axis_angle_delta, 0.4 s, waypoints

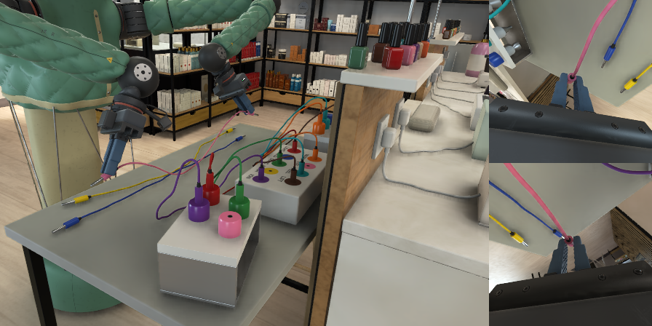R 781 -330 109, 18 -55 -81, 94 -14 31, 12. L 690 245 115, 35 47 -81, -92 -1 -40, 12. Camera 1424 -696 425, -57 72 -39, 77 63 4

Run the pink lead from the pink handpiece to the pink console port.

right position: 10.1 0.2 7.8; rotation: 0.68 -0.73 -0.07 29.3; gripper: 0.0
left position: 10.2 -5.6 5.8; rotation: -0.65 -0.71 0.29 28.9; gripper: 0.0
